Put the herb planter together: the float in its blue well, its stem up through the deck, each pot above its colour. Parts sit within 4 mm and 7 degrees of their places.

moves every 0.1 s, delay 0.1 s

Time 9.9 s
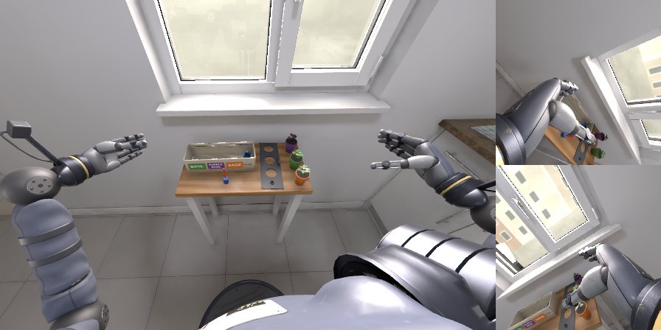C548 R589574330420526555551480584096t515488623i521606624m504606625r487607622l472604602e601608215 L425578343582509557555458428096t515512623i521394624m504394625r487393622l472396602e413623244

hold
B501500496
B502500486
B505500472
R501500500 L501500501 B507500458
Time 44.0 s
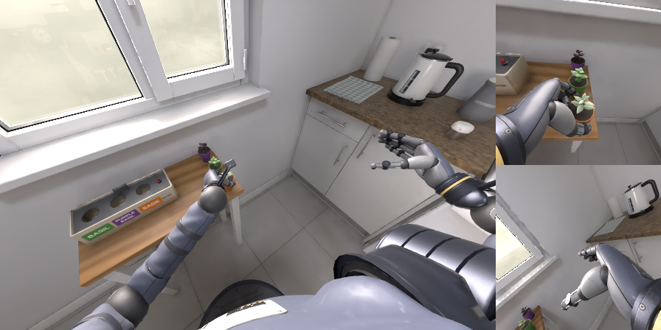C548 R589574330420526555551480584096t515488623i521606624m504606625r487607622l472604602e600608215 L480632349541576551578499438041t515491625i515413626m506456574r490460566l479461559e432626251

Lm500500501r500500501l500500501
Li500496500
Lt500498500i500504500
Li500503500
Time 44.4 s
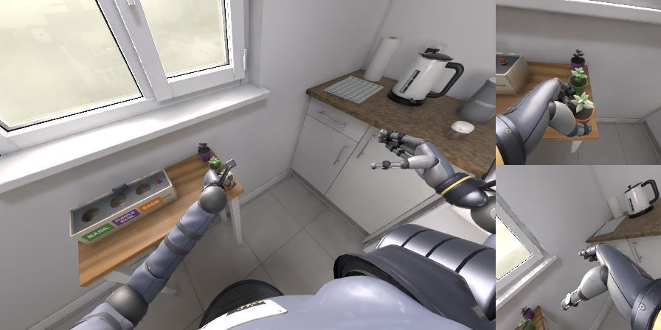C548 R589574330420526555551480584096t515488623i521606624m504606625r487607622l472604602e600608215 L480632349541576551578499438042t515492625i515414626m506456574r490460566l479461560e431626251

Li500503500
Lt500497500i500504500
Lt500497500
Li500505500
Li500503499
Lt500492499i500508499m500500498r500500498l500500498
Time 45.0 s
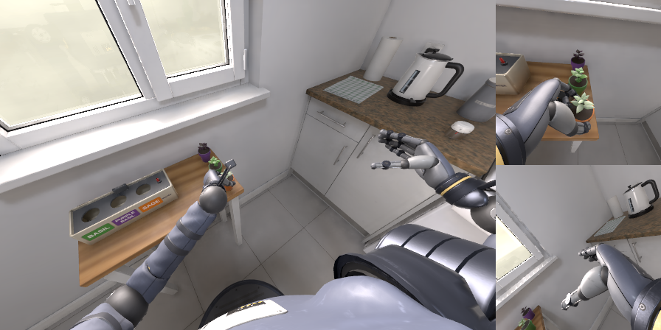C548 R589574330420526555551480584096t515488623i521606624m504606625r487607622l472604602e601608215 L480632349541576551578499438035t515488625i515420626m506456574r490460566l479461560e431626251

Lt501486498i501513498m500500497r500500497
Lm500500497l501500497
L500499500t501485498i502516498m500500497r500500497l501499497
L499492500m500500497r500500497
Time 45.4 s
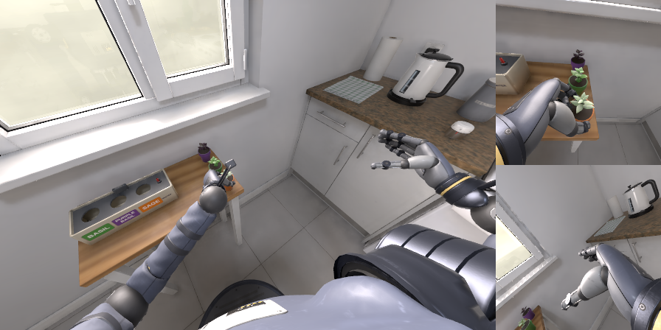C548 R589574330420526555551480584096t515488623i521606624m504606625r487607622l472604602e601608215 L480632349541576551578499438033t515487624i515421625m506456571r490460563l479461557e431626251

L496484499t500485498m500500497r500500497l500500498
L486475497m500500497r500500497l500500498
L475468495500499500500
L464467493500498500500t501485498m500500497r500499497l500499498e476492503
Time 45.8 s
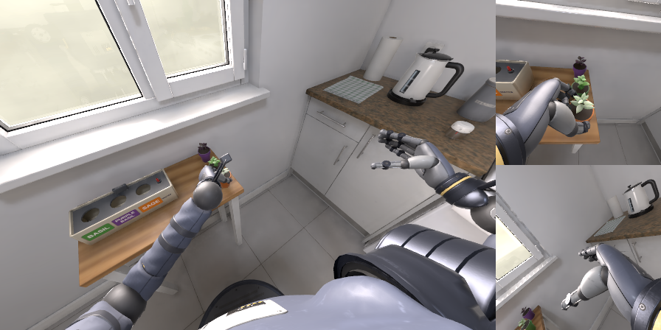C548 R589574330420526555551480584096t515488623i521606624m504606625r487607622l472604602e600608215 L476624348541576551579499438033t515487624i516421625m506456567r491460560l479460554e430625252

L457470491500497500500e466489501
L452473490500496500500m501500497l500499498e465489496
L450476489500496500500r499499499e468490491
L449479489500497500500e470491488
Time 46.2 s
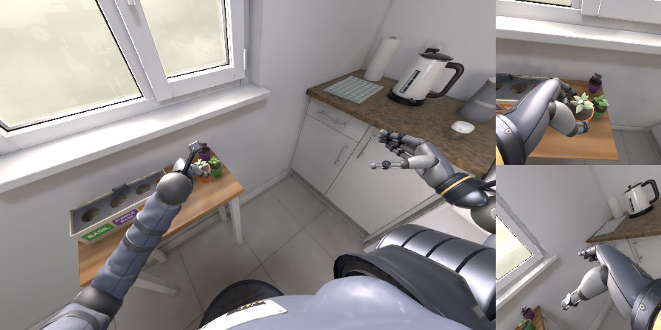C548 R589574330420526555551480584096t515488623i521606624m504606625r487607622l472604602e601609215 L458612344539575553581499442033t515487624i516421625m506456564r491459557l479459552e418621252

L449481489500497500500t502485498m500499499r499499499l500499499e470491486
L448484489500496500500e471491483
L447487489500496500500e471490480
L446492489500496500500
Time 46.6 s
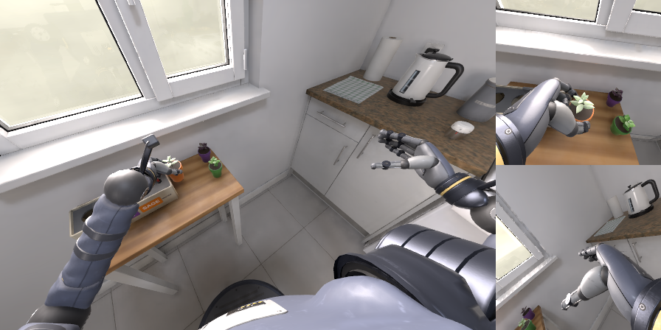C548 R589574330420526555551480584096t515488623i521606624m504606625r487607622l472604602e600609215 L435604340536575555584499446034t515487624i516421625m507455563r490458556l478458551e405617246

L446496489500496500500
L450504489500497500500
L455511491500497501500
L468515493
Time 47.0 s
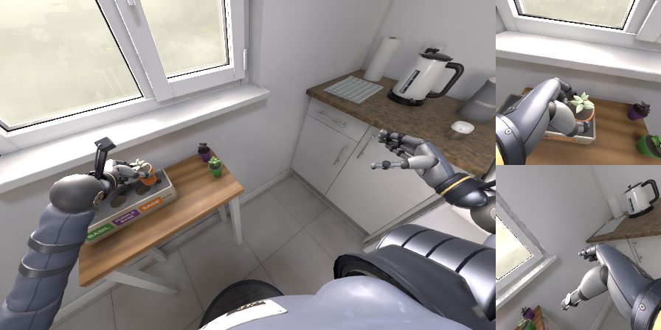C548 R589574330420526555551480584096t515488623i521606624m504606625r487607622l472604602e601608215 L413604335533575557587499450034t515487624i516421625m507455563r490458556l478458551e394614235

L481516496e493498480
L491513498
L496509499
L499506500
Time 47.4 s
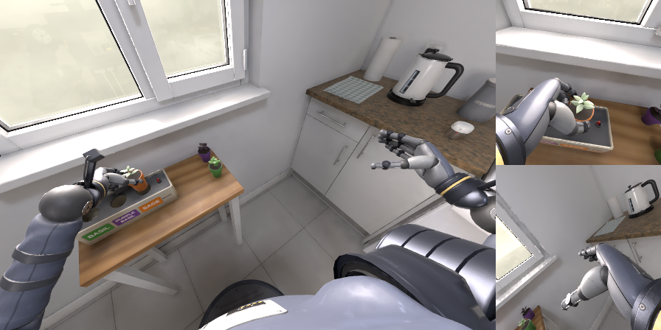C548 R589574330420526555551480584096t515488623i521606624m504606625r487607622l472604602e601608215 L405610334532576557587500451034t515487624i516421625m507455563r490458556l478458551e391613226

L500503500
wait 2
L500500500
hold
L500501500
L501507500
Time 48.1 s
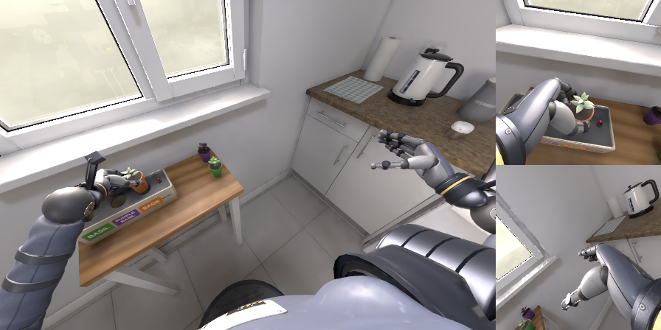C548 R589574330420526555551480584096t515488623i521606624m504606625r487607622l472604602e600608215 L405612334532576557587500452034t515487624i516421625m507455563r490458556l478458551e391613225

L502514499
L501520499
L500522500499500500500
L500520500
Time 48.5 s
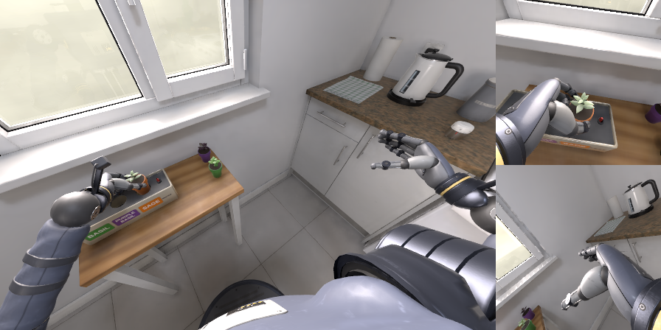C548 R589574330420526555551480584096t515488623i521606624m504606625r487607622l472604602e600608215 L405617334532576557587500451034t515487624i516421625m507455563r490458556l478458551e393615223

L500514500500500500500
L500509500
L500506500
hold
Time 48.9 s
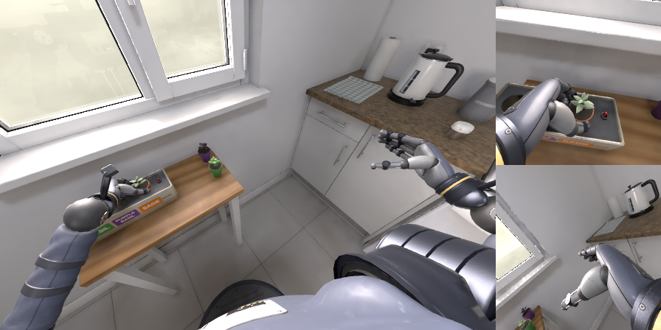C548 R589574330420526555551480584096t515488623i521606624m504606625r487607622l472604602e600608215 L405624334532576556587499451034t515487624i516421625m507455563r490458556l478458551e395617220

hold
hold
Lt500492499i500508499
L500498499t500499500i500500501
